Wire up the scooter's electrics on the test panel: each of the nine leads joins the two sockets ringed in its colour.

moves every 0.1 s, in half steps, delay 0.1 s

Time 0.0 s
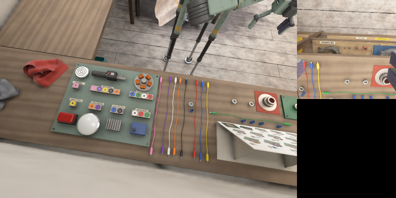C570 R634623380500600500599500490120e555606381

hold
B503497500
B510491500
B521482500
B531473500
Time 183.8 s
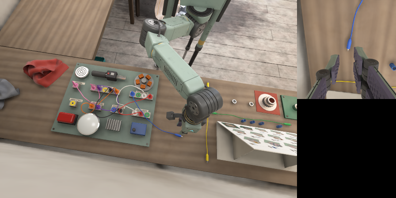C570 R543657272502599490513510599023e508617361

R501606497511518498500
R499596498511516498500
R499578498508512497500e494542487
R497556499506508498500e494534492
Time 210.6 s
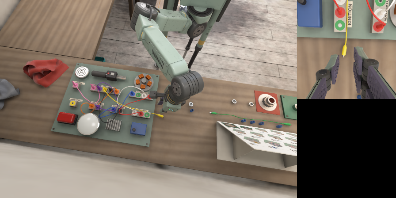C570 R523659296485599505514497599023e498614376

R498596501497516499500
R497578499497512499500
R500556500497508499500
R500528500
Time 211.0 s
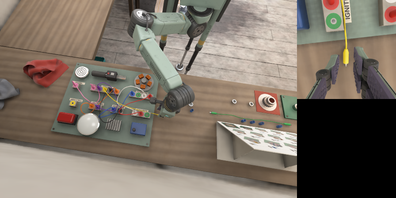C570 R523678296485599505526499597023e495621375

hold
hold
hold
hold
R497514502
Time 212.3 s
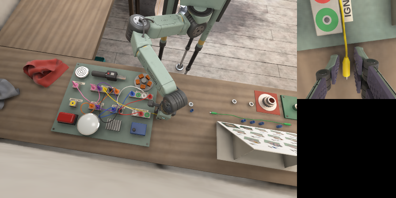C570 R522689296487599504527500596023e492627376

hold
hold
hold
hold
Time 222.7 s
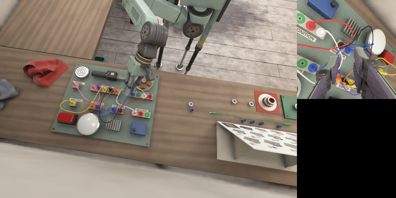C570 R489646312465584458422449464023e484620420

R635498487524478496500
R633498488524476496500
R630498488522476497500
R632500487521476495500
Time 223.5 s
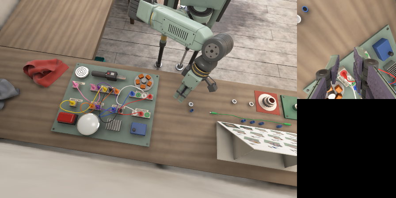C570 R544645306480595478438470427023e497608384

R633498488519474492500
R632500487518476490500
R627502487518476490500
R627506487518474490500
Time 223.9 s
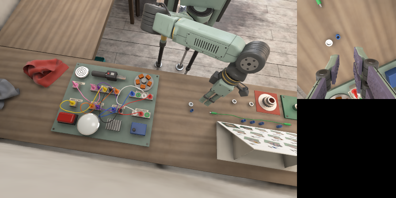C570 R571645304488599489451484414023e511606366

R623518488515474490500
R601548491512474492500
R573580493508474494500
R535602495504478495500
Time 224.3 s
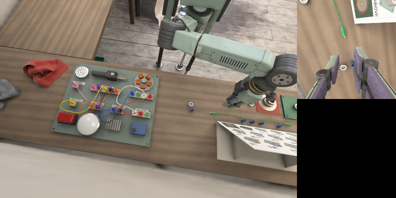C570 R596649301494600499467497406023e526609351

R511606498502482496500
R500604500501484497500
R498594501500486500500
R498576501500490500500
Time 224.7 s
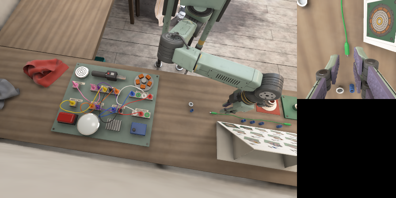C570 R601671301496600501481500402023e526620345

R499552498499494498500
R499528498499496498500
hold
hold
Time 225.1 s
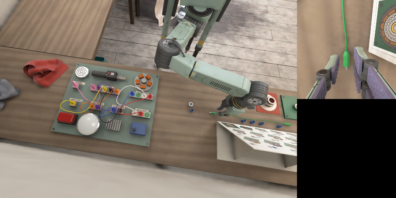C570 R601683301497600500487500401023e524626344

hold
R500500500
R500502500
R498516501
R498530501
R498536501
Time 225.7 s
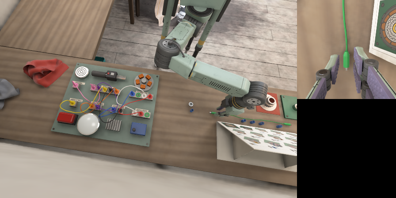C570 R601684301497600500487500401023e524626344

R498532501
R498522501
hold
hold
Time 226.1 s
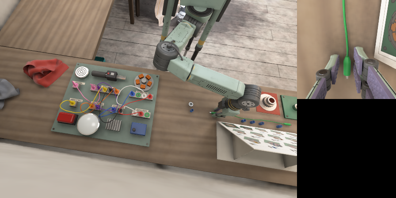C570 R600690301497600500487500401023e523629343

R502500499500500500486
hold
R500500500
hold
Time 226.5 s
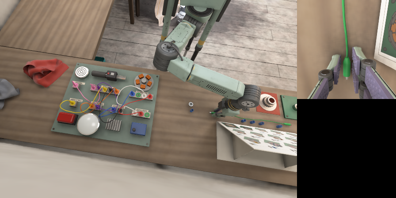C570 R600690301497600500487500401014e523629343

hold
hold
hold
hold
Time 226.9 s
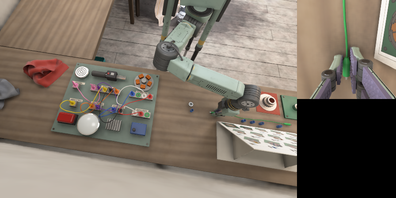C570 R600690301497600500487500401011e523629343

R497478502500502500500
R490452507497504499500
R472432522493512500500
R450426540488520501500
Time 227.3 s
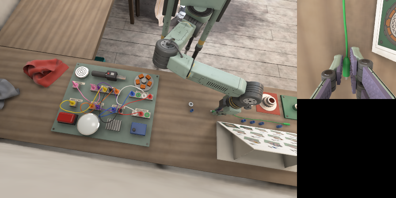C570 R599684302497600499485498401011e522627345

R433418551483528500500e432454574
R428414557482530498500e427476574
R428414557483530497500e429492573
R427414556483530497500e435488579
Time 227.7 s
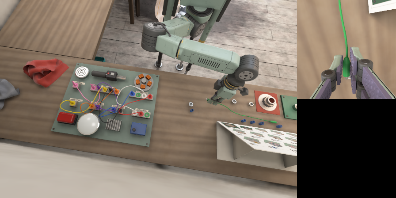C570 R586667313497599487466487407011e509619358

R424412555482530495500
R423410551482530495500
R416414529483532493500
R411420498483534493500
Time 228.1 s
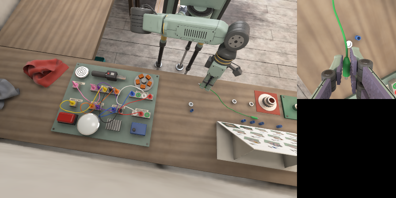C570 R570649323496597474447476419011e497616376

R414440457484534491500
R422456423486532490500
R426470400487530492500
R429474394487528492500
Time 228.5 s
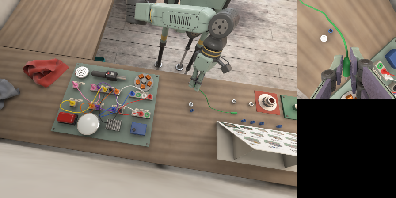C570 R553637314496594465428473436011e492615388

R432476391487528492500
R432478394486526490500
R426478400484526491500
R416478407483528490500
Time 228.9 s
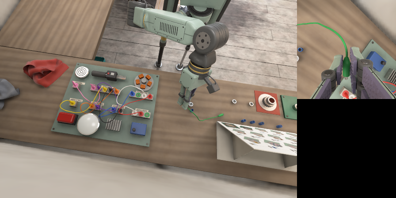C570 R539632292495591458415474454011e493615384

R403480426485528489500
R389484445484528487500
R379488472484526487500
R369492491484526487500e471532535
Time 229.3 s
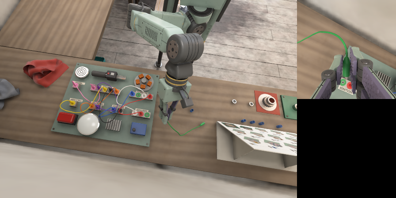C570 R518628278493587450406478474011e493617382

R371494504485526486500e470534538
R376498510485526486500
R395514534483526485500
R418534561483526485500
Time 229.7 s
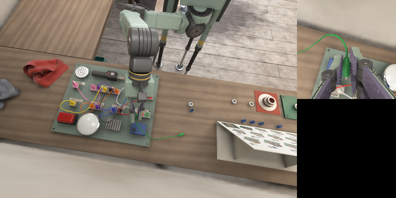C570 R492627280492582443401486494011e487623390

R464552585484520487500e460554618
R504566597486516490500
R530574596487512492500
R533582589490510492500
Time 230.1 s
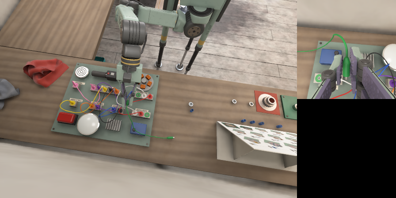C570 R486638298490575435401495509011e479634412

R527588571493506493500
R521592551497504495500
R513596530499502496500
R507596514
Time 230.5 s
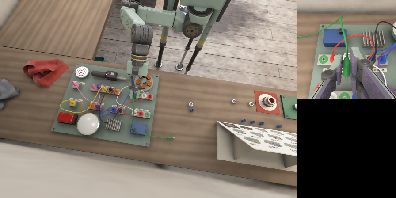C570 R491657311489572431401499514011e478650431

R502588503
R501584502
R501566502
R501548502
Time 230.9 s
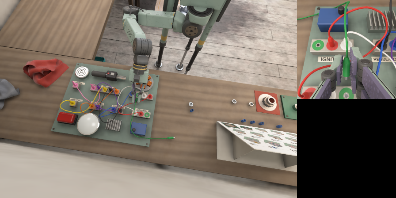C570 R492675312490572431401500514011e479662436

R501528504
R498510508
R500498514
R503492518
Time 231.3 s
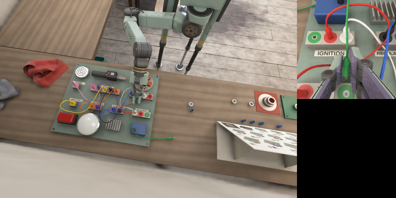C570 R492679313490572431401500514011e480666438

R503490518
R504492519
R503494518
R503496515
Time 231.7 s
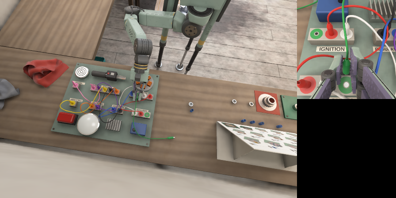C570 R493678317490572431401500514012e481666441

hold
hold
hold
hold
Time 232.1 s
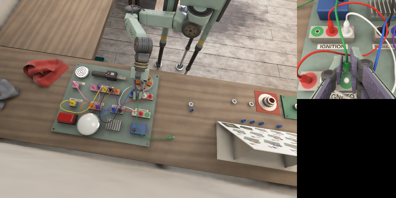C570 R493677318490572431401500514011e481666443

hold
hold
hold
R499490503496500501494
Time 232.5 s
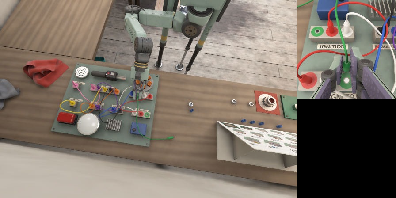C570 R493677318490572431401500514011e481666443

R500482507491500501494
R502482520493500500494
R504490531
R503498525
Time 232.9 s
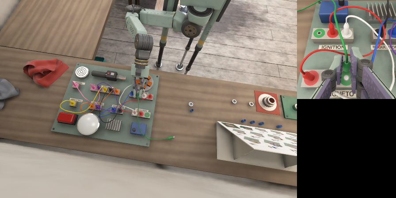C570 R493675321490569428401500514011e482667446

R502506511
R501514502
R500516500
R499516498
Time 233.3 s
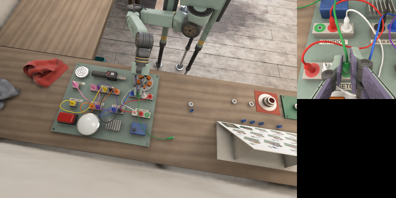C570 R494676323490569428401500514011e484668449

R499516498
R502514499
hold
hold
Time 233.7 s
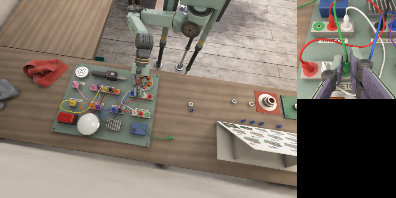C570 R493678323490568428401500514011e484670450

hold
R501512497503500501500
R501516497506498501500
R499522496506484501500
R499526496503476501500
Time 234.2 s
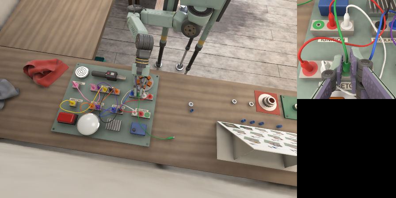C570 R494678323490569428401499513011e484670450

R499526496502494499500
R499526496504520499500
R499524496506536498500
R499522496506534498500
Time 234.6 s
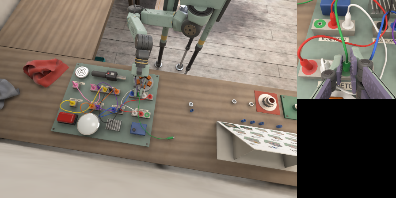C570 R494679323489568428401498514011e485671450

R499522496505508497500
R501518497503482498500
R499508498503480498500
R500498500
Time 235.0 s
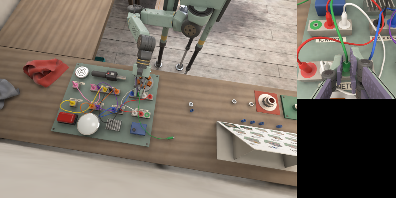C570 R494679323488568428401499516010e484670449

R500496500
R500494500
hold
hold
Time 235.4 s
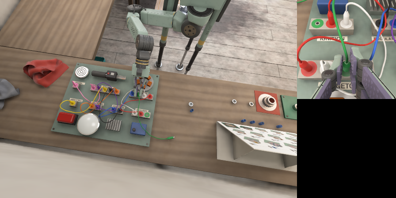C570 R493679323489570429401499514010e484669449

R500498500498500501510
R500500500498500501508
hold
R501500504
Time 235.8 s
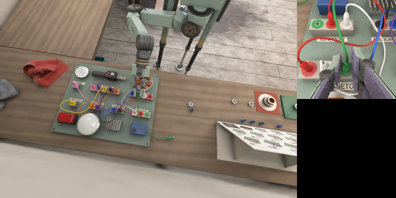C570 R493679323489570429401499514018e484669449

R503486518
R506468533502500499500
R505446543506500498500
R505430543512502496500
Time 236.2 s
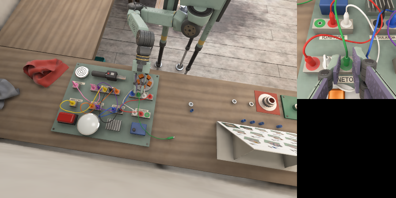C570 R494675327489570430401499514019e485668452

R504414527526506492500
R505402507540508487504
R512398479546516483500
R526408453544524479500
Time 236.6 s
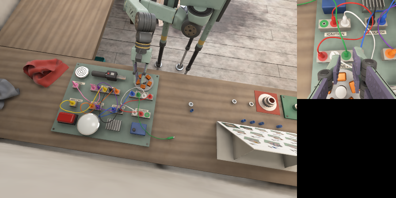C570 R495656332491584446402502519021e482648447

R545438425531534478500
R559470403518544480500
R565490394509548484500e518448368
R567496390505548487500e523468365
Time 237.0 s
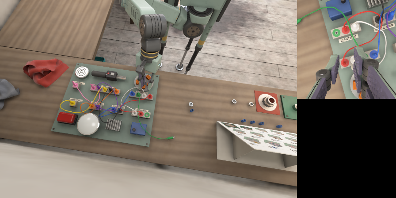C570 R505645316494594466411511545023e483622421

R566502391503548486500e528484369
R567502390503550486500e536496366
R567502390503550486500e548494369
R567504393504550488500e561488380
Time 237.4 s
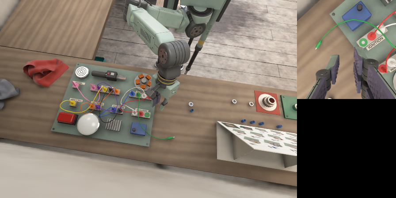C570 R518645293493596472434516573023e489617392

R564512395503550491500
R561528402505548489500
R546558422508540490500
R530584445513534491500
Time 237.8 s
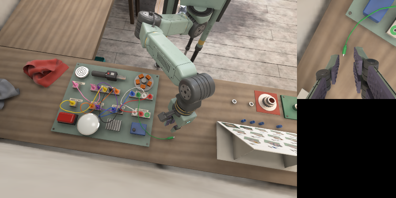C570 R531648272492597479464517592023e503615368

R512602472515524494500
R502604489515516494500
R498602497514512495500
R499592498514510495500
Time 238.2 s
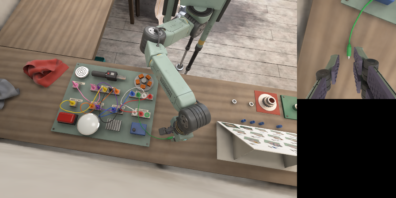C570 R534668267494599492480507598023e509623357

R499572498511508498500e506526481
R499550498509506499500
R500526500504504499500
hold
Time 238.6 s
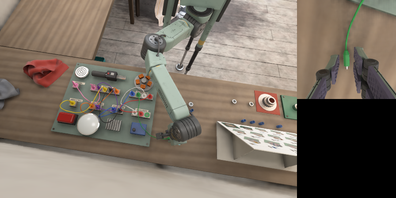C570 R534682267496600500485500599023e510629353

R498500501
hold
hold
hold
R501516497501496494500
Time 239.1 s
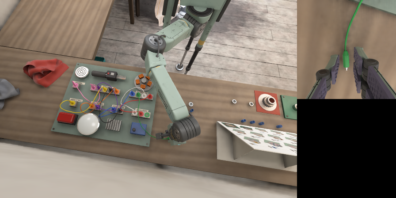C570 R534682267496600500486500599023e509630353

R501532497502494492500
R498540497502494489500
R499534498500494490500
R499522498
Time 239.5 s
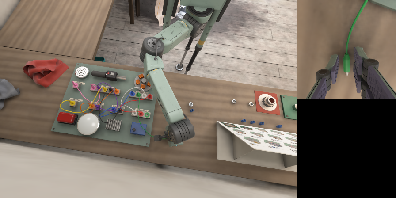C570 R533688266502600501482500598023e508634353

R500510500
hold
R500500500500500500486
hold
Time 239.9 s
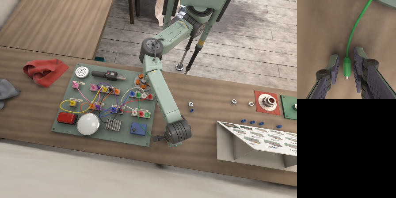C570 R534690266503600500481500598023e508636353

hold
hold
hold
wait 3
R498478501
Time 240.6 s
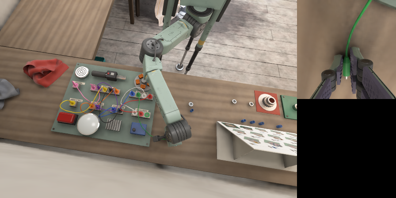C570 R534690266503600501481500598011e508636353

R497452499
R492424503494492502500
R490410507485484503500
R483392514473476507500
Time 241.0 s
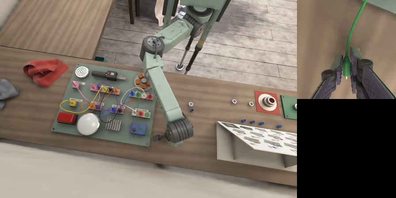C570 R533682266503600499479501598011e508632354

R478386518465468509500
R472390522463462513500
R465400524461460517500e450480579
R456420528463456521500e444510578
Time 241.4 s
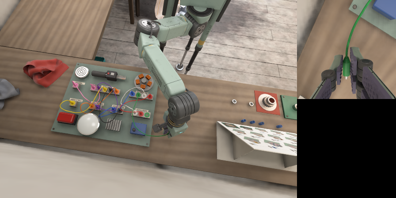C570 R529659270499597477458520589011e501621367

R450446530465456524500e444522580
R441468534466454528500e443528590
R436486537468454532500
R437510536472456534500
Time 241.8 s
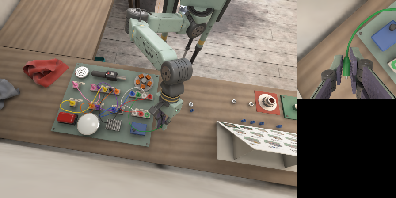C570 R519646276494587451429530563011e489624384

R441528534475456537500
R452554529482460537500
R466574521487464534500
R482590510494472526500
